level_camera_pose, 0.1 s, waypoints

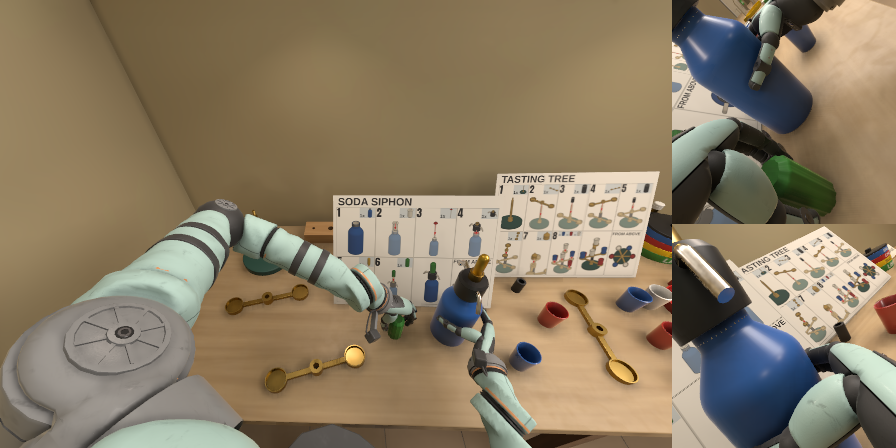R 256 555 313, -47 23 85, 88 2 48, 76, tips 15 -4 104, 19 85 104, 5 85 105. L 126 603 310, 0 100 0, -96 0 -28, 43, tips 13 -11 105, 17 -66 105, 4 -66 105. Base. Head 34 38. Camera 645, -2 66 75, 100 4 0
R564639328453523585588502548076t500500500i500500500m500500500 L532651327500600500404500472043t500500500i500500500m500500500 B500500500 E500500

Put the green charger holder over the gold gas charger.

R564639328453523585588502548061t497548492i498472501m499475498 L532651327500600500404500472035t500496500i500503500m500503500 E499500
